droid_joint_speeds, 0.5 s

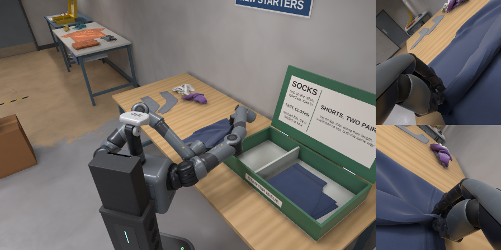R joints 81 59 -76 48 132 -49 -48, 776 -328 32, 20 17 -97, 75 61 26, 0, tips 15 44 121, 25 59 125, 6 59 125, -13 53 121. L joints 129 9 -93 107 97 -101 156, 395 -141 46, 17 13 -98, -75 -63 -21, 0, tips 17 -46 120, 25 -59 124, 6 -58 124, -13 -52 121. Torso joints 449. Base. Camera -734 -531 1076, 78 28 -56, 29 -95 -6

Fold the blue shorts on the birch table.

[0.00, 0.03, 0.00, 0.03, 0.00, 0.00, 0.01, 1.00, -0.009, -0.057, 0.033, 0.003, 0.036, 0.016, 0.000, 0.022, 0.009, -0.001, 0.015, 0.000, -0.06, -0.01, 0.04, -0.02, -0.04, -0.06, 0.01, 1.00, -0.008, 0.057, 0.032, 0.003, -0.035, 0.017, 0.000, -0.022, 0.008, -0.001, -0.015, 0.000, 0.000, 0.000, 0.000, 0.000]
